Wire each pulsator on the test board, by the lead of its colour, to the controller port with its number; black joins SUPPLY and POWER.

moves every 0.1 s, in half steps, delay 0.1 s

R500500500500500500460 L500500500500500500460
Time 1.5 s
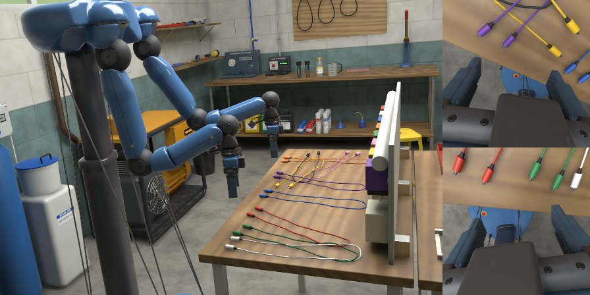C515 R499637609500600500490500400094e423603611 L546637709500600500490500400094e467592715

R497496488500498492460 L490498515499492498460
R494488471499496482460 L476498540500480494460
R489476445497492474500 L460498565501464489500
R481464422498486469500 L445496587500450485460
R477458407498484463460 L438496602502442483461
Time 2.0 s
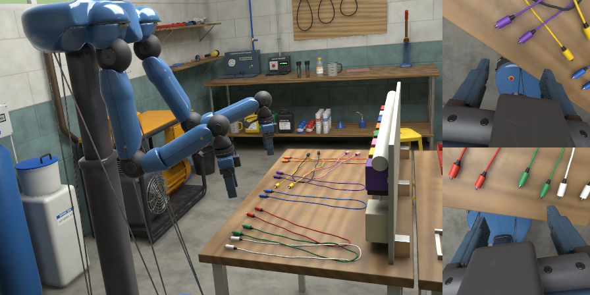C515 R497633600515599500495501400076e416603611 L540637720506600501510500401066e460595718

R478458404497482459460 L437496604506438484500
R481460408499484459500 L437496604508438485500
R483462413502484460500 L438498606510438485500
R484462419502486462500 L440498607511440487500
R485462421503486464500 L438496608513440488500
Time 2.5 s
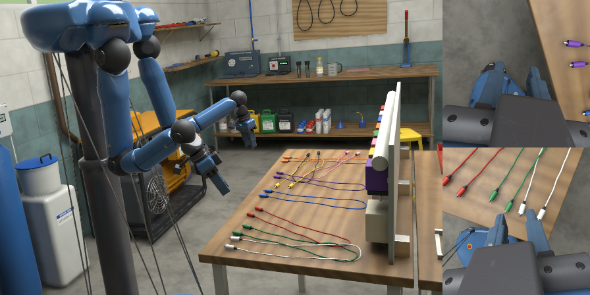C515 R492622576550587506511501401029e405602617 L522636749518598514563499423034e439602722

R486468431502488470500 L434496609514438490500
R487474443502492477500 L432496608516438491500
R490484463502494485500 L432496608517438493500
L432496608517438495500
R499498498 L432496608518440497500
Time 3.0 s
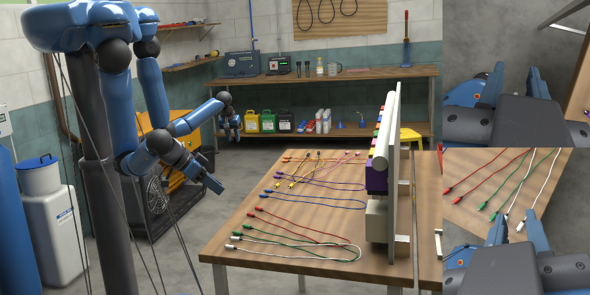C515 R488615561567573514520500402029e410603616 L503634778512593535596499471034e429603721

L433496605518442499500
R501500502 L442496590517450502500
L453496571513462503500
L471496545509476502500
hold
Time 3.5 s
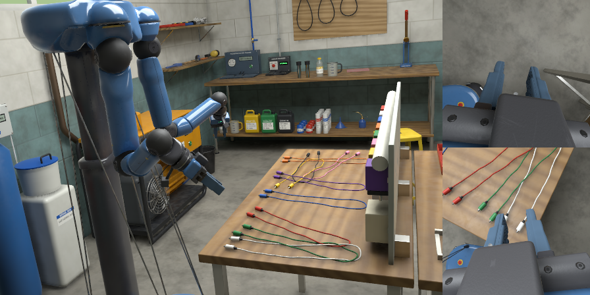C515 R488615561567573514520500402029e410603616 L487634801493587549599500515034e431603724

L499500502
hold
hold
R500494500 L500494500
R500480500e500482500 L500480500e501482502
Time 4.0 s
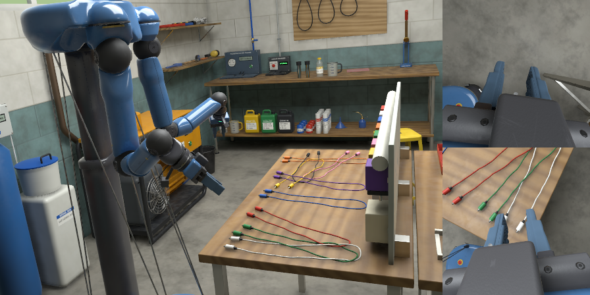C515 R488615561567573514520500402029e410603616 L486633802491587549598500517034e431602725

R500464500e500464500 L500466500e500464500
R500460500e499456502 L500460500e500456500
R500468500e499462502 L500466500e500462500
R500480500e499478502 L500480500e500478500
hold
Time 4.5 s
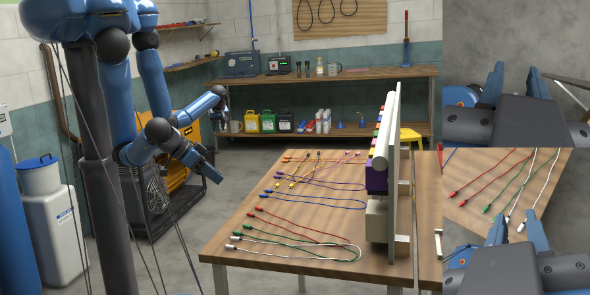C515 R489606561567573514520500402029e410595616 L487625802491586549598500517034e432594725

hold
hold
hold
hold
B502500498
B506500492
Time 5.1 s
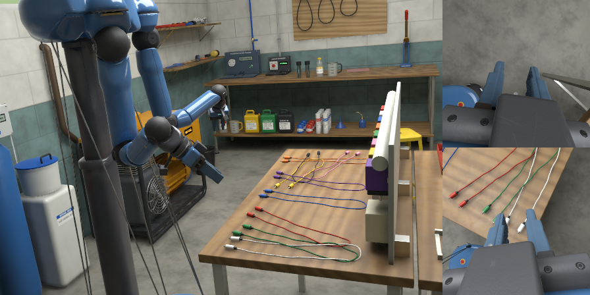C515 R489606561567573514520500402029e410594616 L487624802491587549598500517034e432594725

B512500483
B518500475
B524500468
B529500461
B532499455
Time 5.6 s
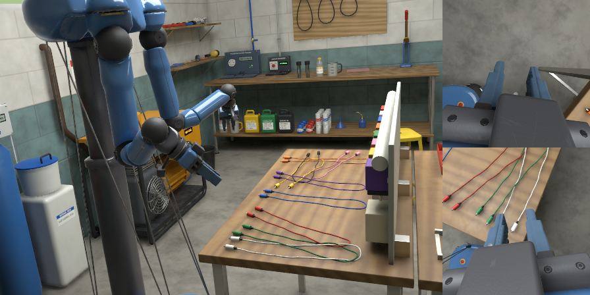C515 R488606554568573509513500401029e414594614 L503624795495587550599500510034e443594721

B535499451
B537499448
B539499446
R499500498 B539498445
B539498446
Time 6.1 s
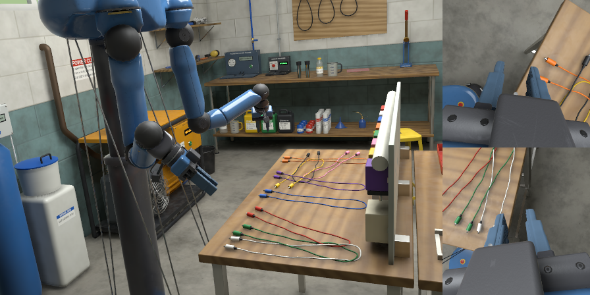C515 R484606536568573496494500400029e423594609 L545624769504587550600500491034e472594708

B537499448
B535499451
B532499456
B528500462
B522500468
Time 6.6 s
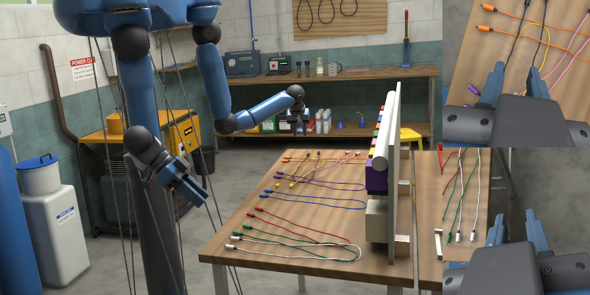C515 R478606518566573483475500403029e431594601 L582625735514586548596500472034e498594690

B517500475
B512500483
B506500491
hold
hold
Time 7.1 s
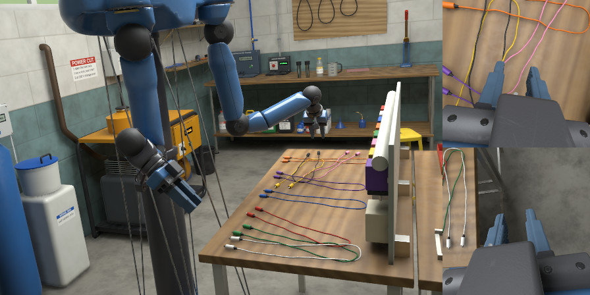C515 R473606510564573477467500406029e434594598 L596625718518586547593500464034e508594680

hold
hold
hold
L501502502
L499510525
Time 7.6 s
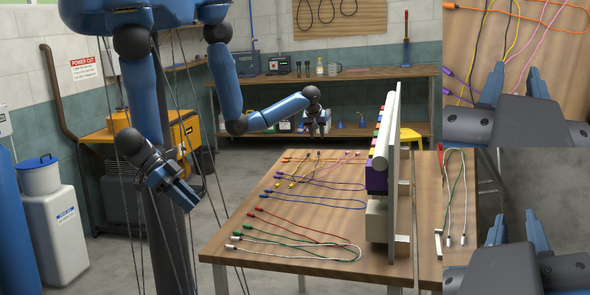C515 R473606511564573477467500406029e434594598 L595624719518587547593500464034e508594680

L496520555
L494528585
L491536604
L493540612
L493542612
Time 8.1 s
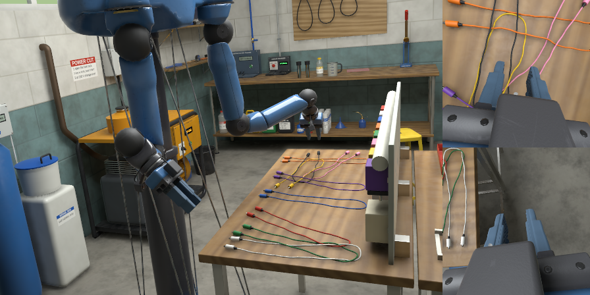C515 R473606511564573477467500406029e434594598 L594631736518587547593500464034e509593683

L492542610
L494544609
L496546601
L497546588
L501540564
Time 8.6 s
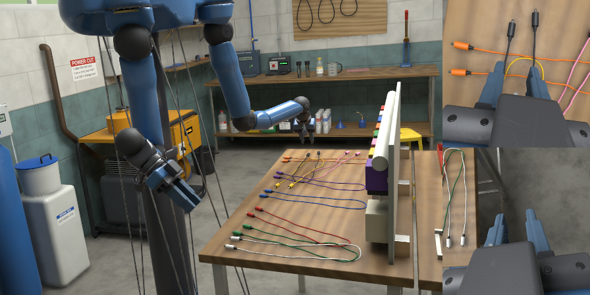C515 R473606511564573477467500406029e434594598 L592643765518587546593500464034e517591692

L506534536
L506518513
L502504501
hold
hold
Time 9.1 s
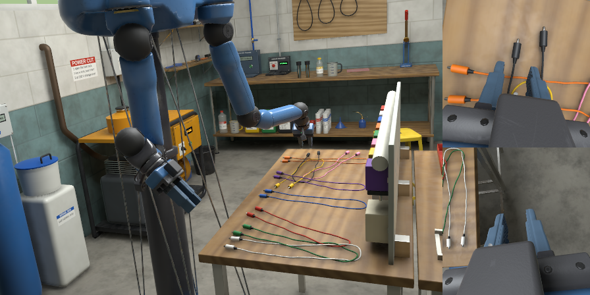C515 R473606511564573477467500406029e434594598 L593651775518587547593500464034e521589697

L504516514
L509536527
L511548532
L510550530500502500500
L508542523
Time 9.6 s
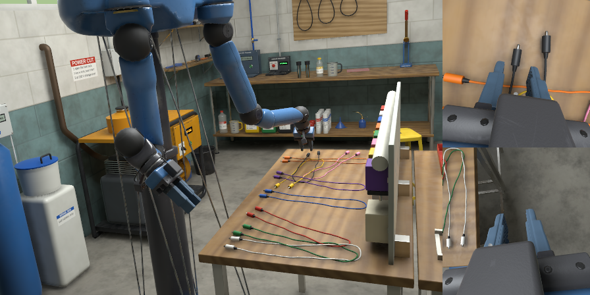C515 R473606511564573477467500406029e434594598 L594657779518587547593500464034e525587701

L506532515
L502520508
L501510504
L501504502
hold
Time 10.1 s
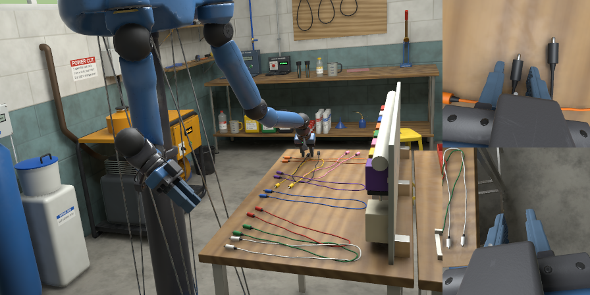C515 R473606511564573477467500406029e434594598 L595665783518586547593500463034e529584707

hold
L501504502498500501466
hold
hold
hold
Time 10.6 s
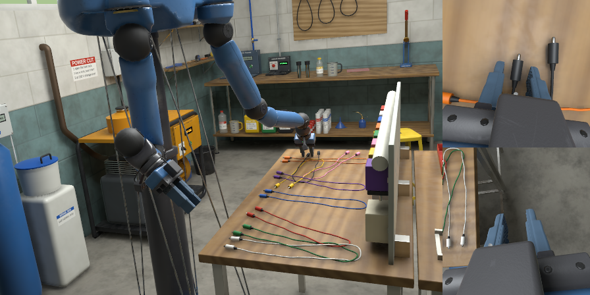C515 R473606511564573477467500406029e434594598 L595665783518587546593500463034e530584707

hold
hold
hold
hold
hold
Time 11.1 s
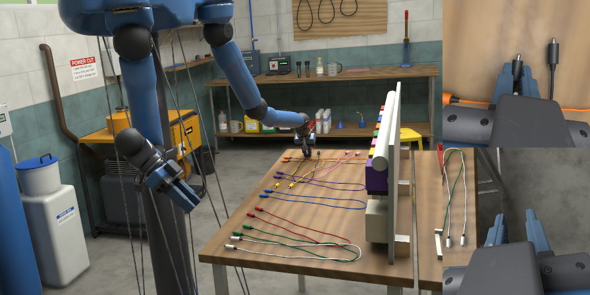C515 R473606511564573477467500406029e434594598 L595665783518587546593500463014e530584707

hold
hold
L499478498
L500450492
L499432467
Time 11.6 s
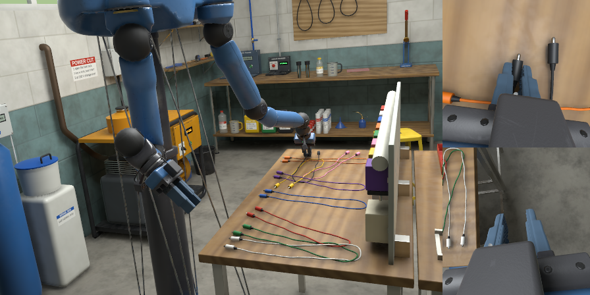C515 R473606511564573477467500406029e434594598 L595663783518587546593500463014e529585706

L495430437
L493440413
L494454400
L493464396
L495470396
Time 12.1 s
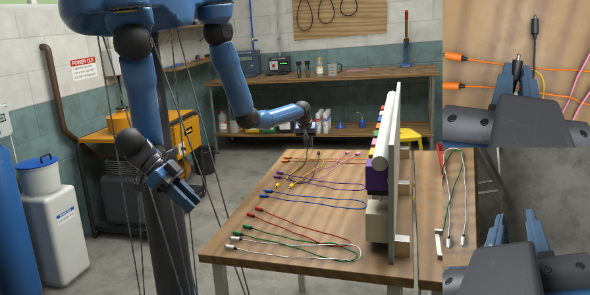C515 R473606511564573477467500406029e434594598 L594647765519587546593500463014e518591693

L494474394500504500500
L494474394500512500500
L495472391500524500500
L497472389500536500500
L497474389498540501500
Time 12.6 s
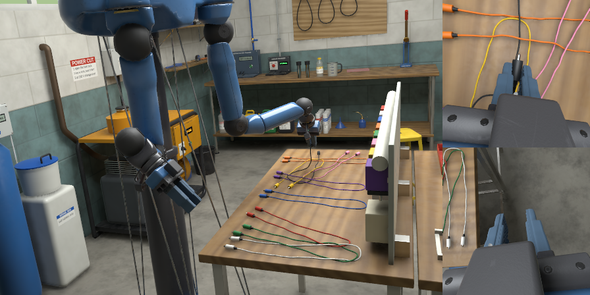C515 R473606511564573477467500406029e434594598 L593639737523586545589500455014e505594682

L497478389498540501500
L499486388500542500500
L498494387500542500500
L498500385498542501500
L498506385498542501500
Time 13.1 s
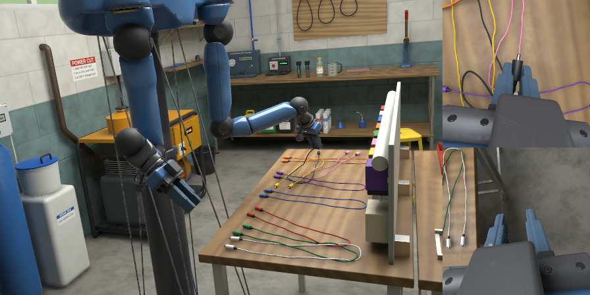C515 R473606511564573477467500406029e434594598 L593634706538586533566500425014e492594678

L496514385500542500500
L496522385500542500500
L496528385498542501500
L494528388498542501500
L494530388498544501500
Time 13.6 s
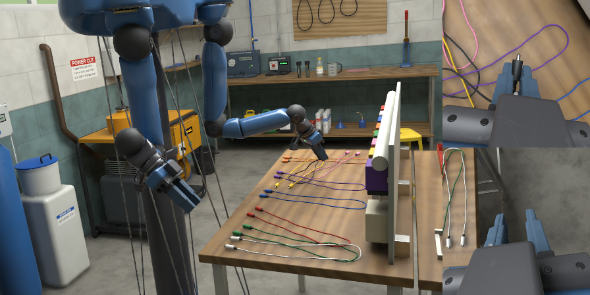C515 R473606511564573477467500406029e434594598 L592638675547586517533501405014e486593682

L494530386498542501500
L494530386498542501500
L494530386498542501500
L496530387498542501500
L503530387498542501500
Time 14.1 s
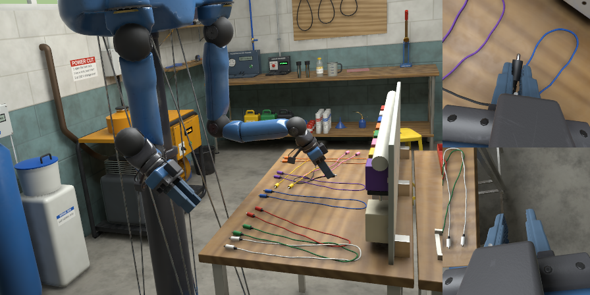C515 R473606511564573477467500406029e434594598 L590646645550587497494500400014e490594683

L512530393498540501500
L524528404500534500500
L532520433500522500500
L534512464498510501500
L524506487
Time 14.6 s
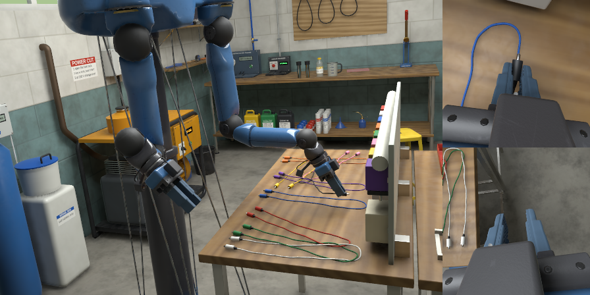C515 R473606511564573477467500406029e434594598 L595653619546587482463501407014e503594676

hold
L500498500
hold
hold
hold
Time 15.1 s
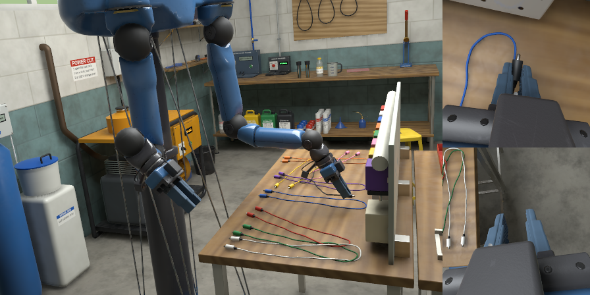C515 R473606511564573477467500406029e434594598 L598654618546587481462500407014e506594674

hold
hold
hold
hold
L513498494
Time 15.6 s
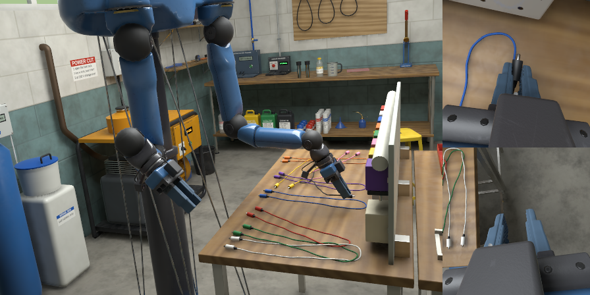C515 R473606511564573477467500406029e434594598 L598654618546587481462500407014e506594674

L525496487
L529496486
L526496489
L515496494
hold
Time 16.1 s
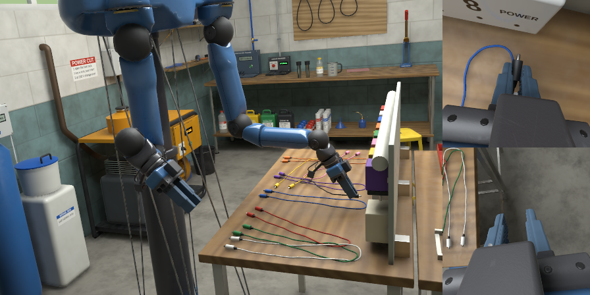C515 R473606511564573477467500406029e434594598 L604654615546587481462500407014e511593671

hold
hold
hold
L498500501
hold
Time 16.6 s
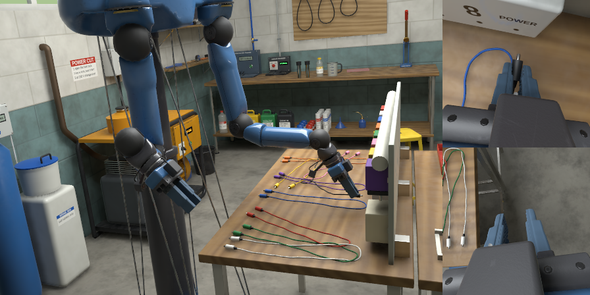C515 R473606511564573477467500406029e434594598 L604653615546587481462500407014e512593670

hold
hold
L516498504501502498500
L531498506
L533498499499500498500
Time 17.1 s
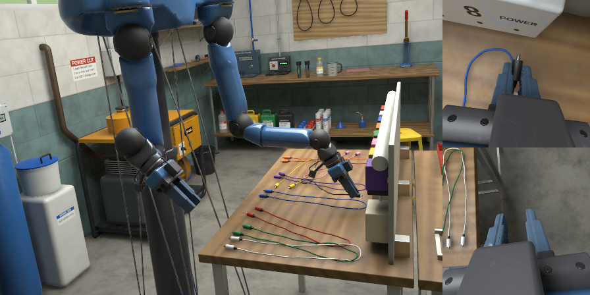C515 R473606511564573477467500406029e434594598 L605653615547586481461500408014e512593670

L527498493
L522500490
L518500491
L519498493
L521498492
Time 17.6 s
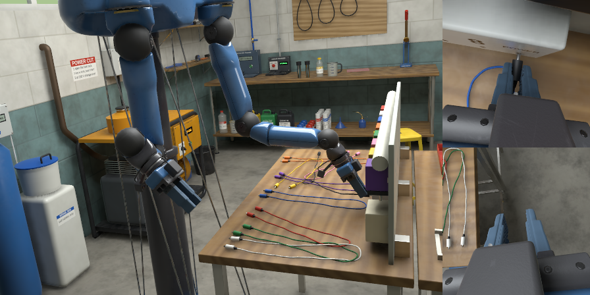C515 R473606511564573477467500406029e434594598 L613653614547586481462501408014e518591667

L526496489
L530496488
L530496488
L521496492
L509496495
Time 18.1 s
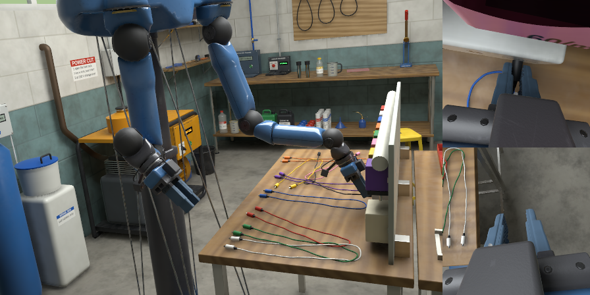C515 R472606511564573477467500406029e434594598 L615653613545587482461501408014e522590665

L498498501
L494498502
hold
hold
hold
